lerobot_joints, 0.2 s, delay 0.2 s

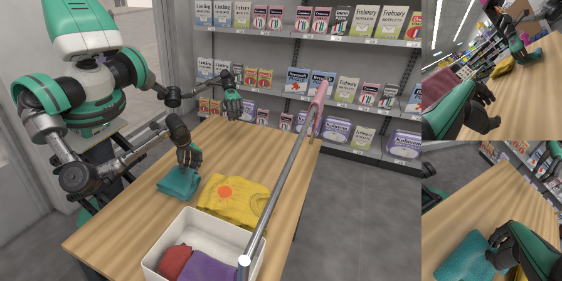R joints 64 18 -48 94 63 -98 -36, 498 -21 61, 2 -29 -96, -2 96 -29, 9, tips 16 37 123, 21 60 125, 4 61 125, -12 57 122, -28 59 109. L joints 25 41 17 96 92 -84 -53, 527 335 118, 24 -34 -91, -52 74 -42, 33, tips 15 -23 125, 21 -71 125, 4 -71 125, -13 -72 122, -28 -73 110. Torso joints 172. Base. Camera 931 -619 666, -39 74 -55, 89 46 -2
{"right_j1.pos": 63.8, "right_j2.pos": 18.3, "right_j3.pos": -47.8, "right_j4.pos": 93.6, "right_j5.pos": 63.2, "right_j6.pos": -98.2, "right_j7.pos": -35.5, "right_grip.pos": 9, "right_thumb_x.pos": 15.7, "right_thumb_y.pos": 36.8, "right_thumb_z.pos": 123.0, "right_index_x.pos": 20.7, "right_index_y.pos": 59.7, "right_index_z.pos": 124.7, "right_middle_x.pos": 3.7, "right_middle_y.pos": 61.1, "right_middle_z.pos": 124.7, "right_ring_x.pos": -12.3, "right_ring_y.pos": 57.0, "right_ring_z.pos": 121.8, "right_little_x.pos": -27.8, "right_little_y.pos": 59.1, "right_little_z.pos": 109.3, "left_j1.pos": 24.9, "left_j2.pos": 40.8, "left_j3.pos": 17.2, "left_j4.pos": 96.2, "left_j5.pos": 91.6, "left_j6.pos": -84.1, "left_j7.pos": -53.3, "left_grip.pos": 34, "left_thumb_x.pos": 14.8, "left_thumb_y.pos": -23.3, "left_thumb_z.pos": 124.6, "left_index_x.pos": 21.1, "left_index_y.pos": -70.5, "left_index_z.pos": 125.5, "left_middle_x.pos": 4.2, "left_middle_y.pos": -71.0, "left_middle_z.pos": 125.5, "left_ring_x.pos": -12.5, "left_ring_y.pos": -71.5, "left_ring_z.pos": 121.8, "left_little_x.pos": -27.8, "left_little_y.pos": -72.9, "left_little_z.pos": 109.5, "t1.pos": 171.6, "forward.pos": 0.0, "left.pos": 0.0, "turn_left.pos": 0.0}

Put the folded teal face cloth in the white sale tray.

{"right_j1.pos": 65.9, "right_j2.pos": 19.5, "right_j3.pos": -43.9, "right_j4.pos": 95.5, "right_j5.pos": 66.5, "right_j6.pos": -101.5, "right_j7.pos": -33.4, "right_grip.pos": 0, "right_thumb_x.pos": 15.7, "right_thumb_y.pos": 43.4, "right_thumb_z.pos": 121.4, "right_index_x.pos": 20.7, "right_index_y.pos": 54.8, "right_index_z.pos": 123.7, "right_middle_x.pos": 3.6, "right_middle_y.pos": 58.2, "right_middle_z.pos": 124.7, "right_ring_x.pos": -12.3, "right_ring_y.pos": 56.4, "right_ring_z.pos": 121.8, "right_little_x.pos": -27.8, "right_little_y.pos": 58.1, "right_little_z.pos": 109.3, "left_j1.pos": 24.9, "left_j2.pos": 40.8, "left_j3.pos": 17.2, "left_j4.pos": 96.2, "left_j5.pos": 91.6, "left_j6.pos": -84.1, "left_j7.pos": -53.3, "left_grip.pos": 34, "left_thumb_x.pos": 15.0, "left_thumb_y.pos": -23.1, "left_thumb_z.pos": 124.6, "left_index_x.pos": 21.1, "left_index_y.pos": -71.2, "left_index_z.pos": 125.6, "left_middle_x.pos": 4.2, "left_middle_y.pos": -71.2, "left_middle_z.pos": 125.4, "left_ring_x.pos": -12.5, "left_ring_y.pos": -71.8, "left_ring_z.pos": 121.8, "left_little_x.pos": -27.7, "left_little_y.pos": -73.0, "left_little_z.pos": 109.5, "t1.pos": 171.6, "forward.pos": -0.1, "left.pos": 0.1, "turn_left.pos": 0.0}
